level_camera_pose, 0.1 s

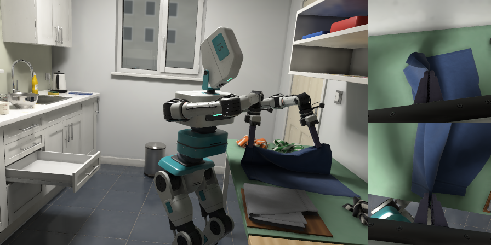R 385 412 1514, 0 100 0, -2 0 -100, 8. L 741 387 1507, 39 90 -19, -11 -16 -98, 2. Base. Camera 1353, 1 20 98, 100 -7 0
R596603629500600500498500400008 L685597627539590481489484402002 B500500500

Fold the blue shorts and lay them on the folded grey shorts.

R596603629500600500498500400004 L686597628540590482490484402001 B500500499
